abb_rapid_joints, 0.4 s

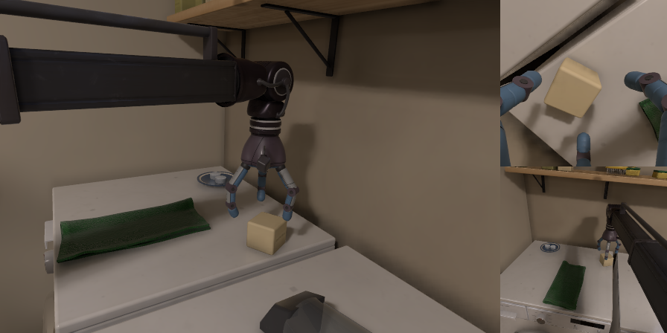R joints 77 262 262 0 -90 -104, 260 -939 94, -1 1 -100, 90 44 -1, 100, tips 0 -59 147, 50 29 147, -50 29 147. Torso joints 710. Camera -232 -607 362, 81 -50 -30, -51 -86 4
MoveAbsJ [77.3,262.2,262.2,-0.5,-90.5,-103.7], vmax, fine, tool0;
g_MoveTo 99.7;
Set_thumb [0.0,-58.9,146.8];
Set_index [49.7,28.8,146.6];
Set_middle [-49.6,28.5,146.6];
Set_torso [710.0];

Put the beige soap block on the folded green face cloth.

MoveAbsJ [77.9,267.9,267.9,0.1,-90.1,-105.9], vmax, fine, tool0;
g_MoveTo 100.3;
Set_thumb [0.0,-58.5,146.8];
Set_index [50.4,28.5,146.5];
Set_middle [-50.0,29.0,146.6];
